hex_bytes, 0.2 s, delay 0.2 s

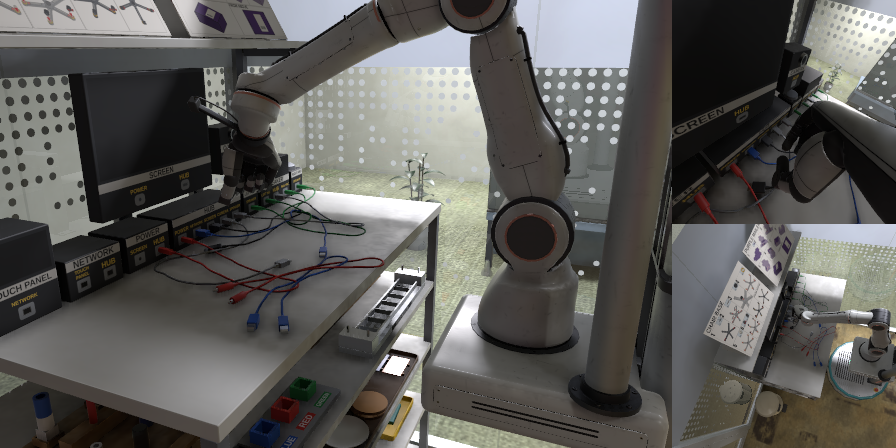R -238 316 1166, -34 94 3, 9 0 100, 2, tips 24 49 155, 25 84 156, 9 61 106, -14 57 93, -31 56 84. Base. Camera 415, 0 30 95, 100 1 0

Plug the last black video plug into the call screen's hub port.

78081983A8957BE64EFA0800800800800800800800800800800800800800800800800800800
